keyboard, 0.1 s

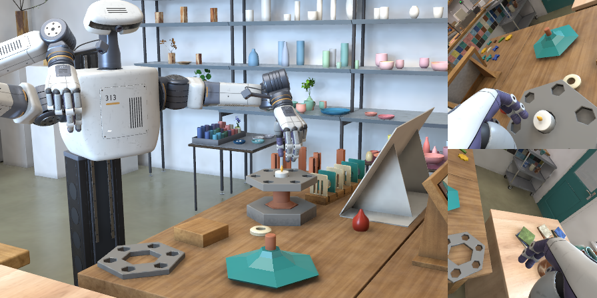R -356 228 1401, 0 100 1, 29 0 -96, 67, tips 15 6 124, 24 88 125, 7 88 126, -10 41 66, -21 39 59. L 168 375 1680, -1 100 -1, -33 0 95, 48, tips 15 -15 124, 24 -78 125, 7 -78 125, -10 -40 62, -22 -39 56. Base. Camera 547, 0 21 98, 100 2 0

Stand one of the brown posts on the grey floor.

L> d9 f3 w20 q1 x1
